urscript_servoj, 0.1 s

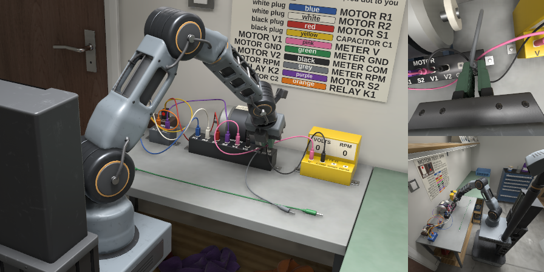R joints 23 31 102 43 20 -63, 593 -181 893, 57 1 -82, 3 -100 1, 10. Torso joints 434. Base. Camera -679 -585 1492, 82 39 -41, 44 -90 3
servoj([0.4071, 0.5348, 1.7780, 0.7538, 0.3556, -1.0926])
rq_move(229)
set_torso([0.434])
set_base([0.000, 0.000, 0.0000])

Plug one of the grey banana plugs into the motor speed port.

rq_move(255)
